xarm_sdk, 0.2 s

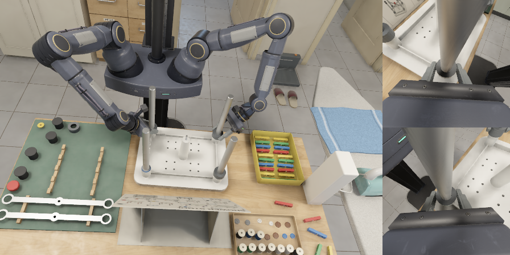R 346 9 80, -45 55 -71, 77 64 0, 49. L 351 312 79, 29 -65 -71, -91 -41 0, 49. Base. Camera 1086 65 1061, -61 10 -79, 0 99 13
right.set_servo_cartesian([346.0, 8.9, 80.4, 179.8, -44.9, 129.6])
right.set_gripper_position(381)
left.set_servo_cartesian([350.6, 311.5, 79.5, 179.8, -45.0, -65.8])
left.set_gripper_position(379)
base.move(0.0, 0.0, 0.0)

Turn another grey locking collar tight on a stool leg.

right.set_servo_cartesian([345.2, 9.0, 79.8, 179.9, -44.9, 108.0])
right.set_gripper_position(351)
left.set_servo_cartesian([351.5, 310.9, 79.7, 179.7, -45.1, -86.8])
left.set_gripper_position(350)
base.move(0.2, 0.0, 0.0)
